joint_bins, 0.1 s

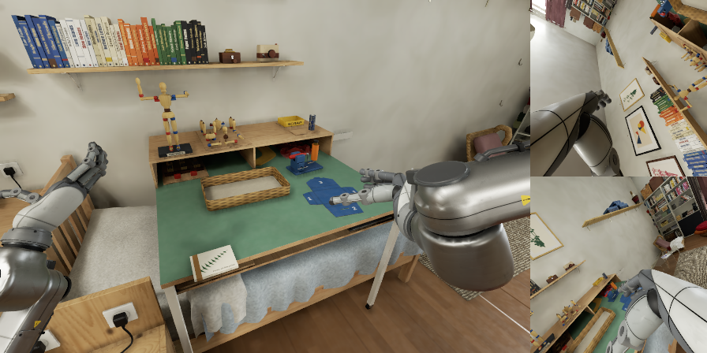R joints -39 135 49 144 -151 69 13, 543 -249 415, 78 53 -33, 57 -82 3, 104, tips 9 -10 133, 25 112 135, 7 113 135, -11 113 131. L joints 14 31 0 113 -54 -9 -2, 656 372 441, 77 49 41, -38 86 -33, 104, tips 6 39 115, 25 -142 112, 7 -143 112, -12 -143 108. Torso joints 786. Base. Head -8 29. Camera 144 -12 672, 87 -12 -48, -13 -99 0

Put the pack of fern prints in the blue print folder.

129 128 128 128 129 128 127 255 128 128 128 128 128 128 128 128 128 128 128 128 135 119 113 119 142 102 154 255 128 128 128 128 128 128 128 128 128 128 128 128 127 128 128 128 128 128
